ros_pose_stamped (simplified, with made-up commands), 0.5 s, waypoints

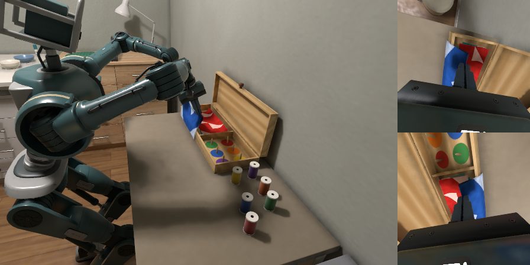R 526 29 926, 37 0 -93, -93 -1 -37, 2. L 521 216 927, 38 0 -93, 93 0 38, 2. Base. Camera 230 -833 1354, 29 81 -51, 95 -30 5
right_pose: {position: {x: 0.5257, y: 0.0286, z: 0.9259}, orientation: {x: -0.698, y: 0.690, z: -0.135, w: 0.134}}
right_gripper: {position: 0.0018}
left_pose: {position: {x: 0.5210, y: 0.2159, z: 0.9268}, orientation: {x: 0.694, y: 0.694, z: 0.136, w: 0.135}}
left_gripper: {position: 0.0018}
base: {forward: 0.0000, left: 0.0000, turn_left: 0.000}

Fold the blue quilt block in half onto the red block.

right_pose: {position: {x: 0.5613, y: 0.0283, z: 0.9062}, orientation: {x: -0.699, y: 0.690, z: -0.134, w: 0.136}}
right_gripper: {position: 0.0001}
left_pose: {position: {x: 0.5568, y: 0.2159, z: 0.9070}, orientation: {x: 0.695, y: 0.697, z: 0.125, w: 0.127}}
left_gripper: {position: 0.0000}
base: {forward: -0.0001, left: -0.0001, turn_left: 0.000}
